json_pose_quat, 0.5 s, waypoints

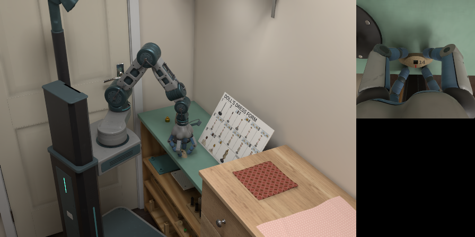R 358 -174 21, 0 0 -100, -89 -46 0, 51, tips 0 -36 157, 35 0 157, 0 35 157, -35 0 157. Base. Camera -1000 -1467 1300, 62 60 -50, 70 -71 0
{"arm": {"position": [0.358, -0.174, 0.021], "rotation": [0.002, 0.853, -0.522, -0.001], "gripper": 0.051, "thumb": [0.000, -0.036, 0.157], "index": [0.035, 0.000, 0.157], "middle": [0.000, 0.035, 0.157], "ring": [-0.035, 0.000, 0.157]}, "base": [0.000, 0.000, 0.000]}

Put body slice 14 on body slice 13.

{"arm": {"position": [0.319, -0.160, 0.020], "rotation": [0.000, 0.847, -0.531, -0.001], "gripper": 0.054, "thumb": [0.000, -0.036, 0.158], "index": [0.037, 0.000, 0.158], "middle": [0.000, 0.037, 0.157], "ring": [-0.037, 0.000, 0.157]}}
